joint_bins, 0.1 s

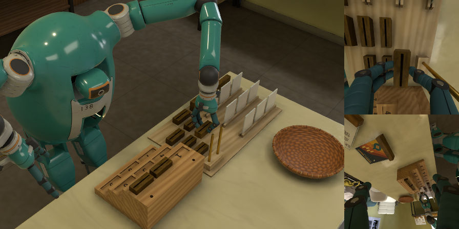R joints 72 119 -56 111 136 -70 -144, 379 -391 1094, 22 42 -88, -89 45 -1, 126, tips 0 -75 146, 12 74 147, -12 74 147. L joints 108 73 -114 111 -86 55 54, 445 276 866, 4 0 -100, 100 -1 4, 27, tips 0 22 145, 12 -22 146, -12 -22 146. Torso joints 466. Base. Camera 1138 -867 2025, -46 62 -64, 77 63 5

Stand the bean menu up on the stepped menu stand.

128 128 128 128 128 128 128 255 128 128 128 128 128 128 128 128 128 135 122 131 131 129 131 139 24 128 128 128 128 128 128 128 128 128 128 128 128 128
